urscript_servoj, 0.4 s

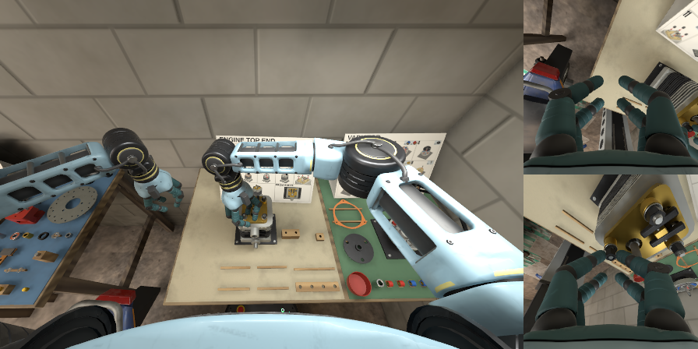R joints 82 -2 -97 79 -84 98 -51, 357 47 1026, -25 -23 -94, 69 -73 0, 11, tips 18 -13 131, 19 14 131, -19 14 130, -19 -13 131. L joints 78 74 -87 122 -97 85 -16, 398 287 1051, -1 0 -100, 43 -90 0, 19, tips 19 18 131, 19 -17 131, -19 -17 131, -19 17 131. Torso joints 833. Base. Head 0 52. Camera 129 3 1526, 62 0 -79, 0 -100 0
servoj([1.4284, -0.0336, -1.6875, 1.3834, -1.4740, 1.7020, -0.8931]) # right
rq_move(229) # right
set_thumb([0.018, -0.013, 0.131]) # right
set_index([0.019, 0.014, 0.131]) # right
set_middle([-0.019, 0.014, 0.130]) # right
set_ring([-0.019, -0.013, 0.131]) # right
servoj([1.3695, 1.2845, -1.5103, 2.1210, -1.6868, 1.4906, -0.2870]) # left
rq_move(211) # left
set_thumb([0.019, 0.018, 0.131]) # left
set_index([0.019, -0.017, 0.131]) # left
set_middle([-0.019, -0.017, 0.131]) # left
set_ring([-0.019, 0.017, 0.131]) # left
set_torso([0.833])
set_base([0.000, 0.000, 0.0000])
set_head([-0.0010, 0.9010])

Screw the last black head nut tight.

servoj([1.3867, 0.0757, -1.6315, 1.4445, -1.4165, 1.5875, -0.3403]) # right
rq_move(237) # right
set_thumb([0.019, -0.009, 0.130]) # right
set_index([0.019, 0.010, 0.130]) # right
set_middle([-0.019, 0.010, 0.129]) # right
set_ring([-0.019, -0.008, 0.130]) # right
servoj([1.3696, 1.2836, -1.5102, 2.1208, -1.6865, 1.4906, -0.2862]) # left
rq_move(210) # left
set_thumb([0.018, 0.019, 0.131]) # left
set_index([0.019, -0.018, 0.131]) # left
set_middle([-0.019, -0.018, 0.131]) # left
